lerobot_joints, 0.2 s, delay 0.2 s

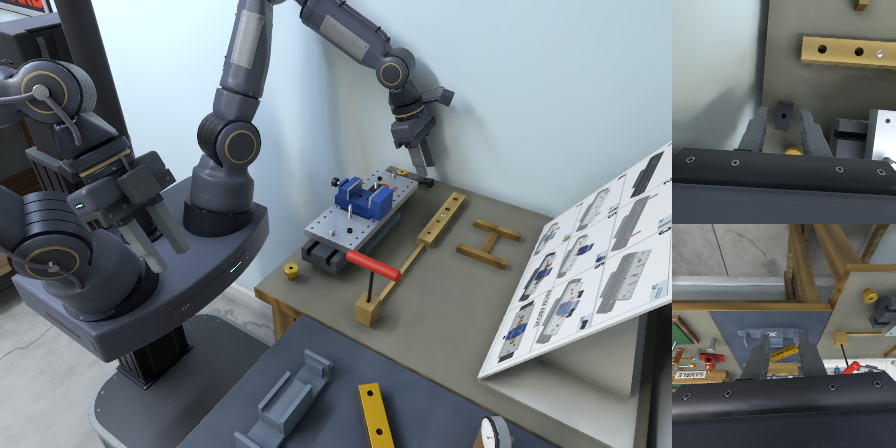R joints -57 -23 -15 126 -40 68 44, 314 -172 160, 49 5 -87, -11 99 0, 30. L joints 68 7 46 108 -27 38 -12, 435 421 48, 39 8 -92, 0 -100 -8, 35. Torso joints 406. Base. Camera 729 -433 547, -42 68 -60, 84 54 2
{"right_j1.pos": -57.4, "right_j2.pos": -22.6, "right_j3.pos": -14.9, "right_j4.pos": 126.1, "right_j5.pos": -40.2, "right_j6.pos": 68.2, "right_j7.pos": 44.3, "right_grip.pos": 27, "left_j1.pos": 67.7, "left_j2.pos": 7.0, "left_j3.pos": 45.9, "left_j4.pos": 107.7, "left_j5.pos": -26.9, "left_j6.pos": 38.5, "left_j7.pos": -11.7, "left_grip.pos": 32, "t1.pos": 406.2, "forward.pos": 0.0, "left.pos": 0.0, "turn_left.pos": 0.0}

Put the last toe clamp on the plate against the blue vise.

{"right_j1.pos": -57.4, "right_j2.pos": -22.5, "right_j3.pos": -14.9, "right_j4.pos": 126.1, "right_j5.pos": -40.2, "right_j6.pos": 68.2, "right_j7.pos": 44.3, "right_grip.pos": 27, "left_j1.pos": 58.5, "left_j2.pos": 13.1, "left_j3.pos": 44.2, "left_j4.pos": 101.0, "left_j5.pos": -38.3, "left_j6.pos": 54.1, "left_j7.pos": -2.8, "left_grip.pos": 32, "t1.pos": 406.2, "forward.pos": -0.1, "left.pos": -0.1, "turn_left.pos": 0.0}
